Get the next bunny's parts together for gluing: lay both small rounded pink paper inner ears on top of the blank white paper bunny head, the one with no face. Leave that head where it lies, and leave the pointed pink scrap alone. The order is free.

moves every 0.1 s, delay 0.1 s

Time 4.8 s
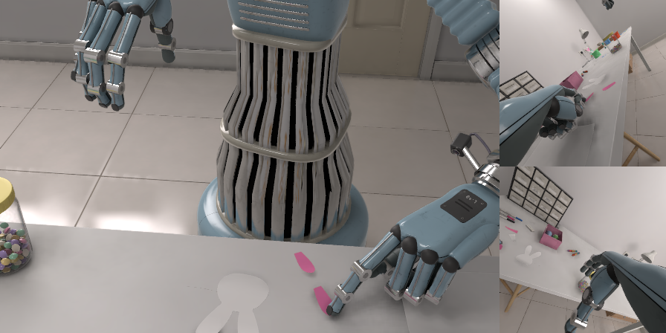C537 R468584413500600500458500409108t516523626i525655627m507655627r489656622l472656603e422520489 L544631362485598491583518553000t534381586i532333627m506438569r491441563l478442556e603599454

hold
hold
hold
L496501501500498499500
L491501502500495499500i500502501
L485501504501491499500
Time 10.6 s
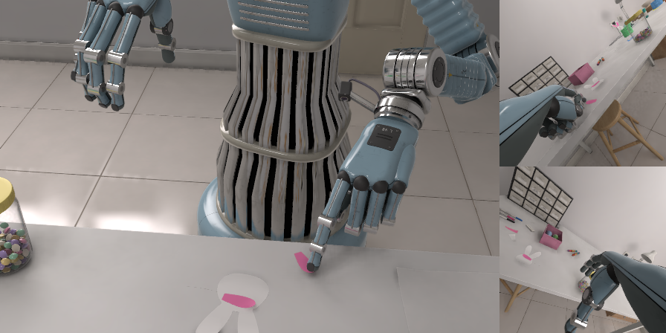C537 R468585413500600500458500409108t516523626i525655627m507655627r489656622l472656603e422520489 L534630386492599485546517587000t534381586i532333627m506438569r491441563l478442556e605615477

L500503500
L500502501
L500502501500500500500
Li500501500
hold
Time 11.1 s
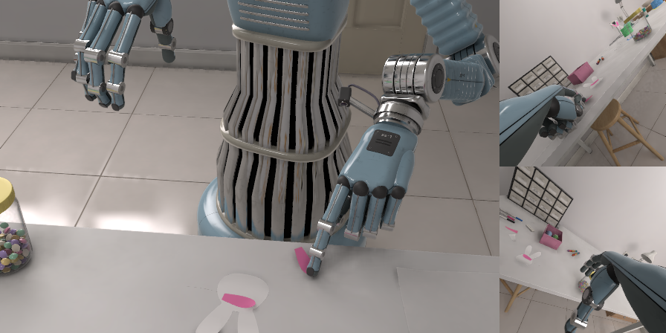C537 R468584413500600500458500409108t516523626i525655627m507655627r489656622l472656603e422520489 L534631386492598484546518587000t534381586i532332627m506438569r491441563l478442556e604616478

hold
L497500498501498500500
L494500496501495500500i500502501
L489501494500490500500
L485501493500485499500i500502501
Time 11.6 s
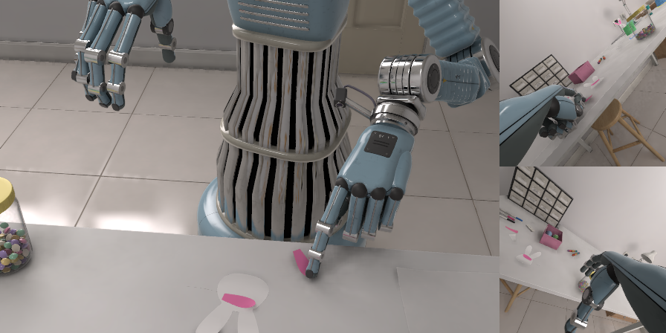C537 R468585413500600500458500409108t516523626i525655627m507655627r489656622l472656603e422520489 L533632386492598484544518588000t534381586i532332626m506438569r491441563l478442556e602617478

L483501493500483499500
L481501493501482500500i500502502
L480500493501482500500
L479501494501482499500
L477501495501482499500
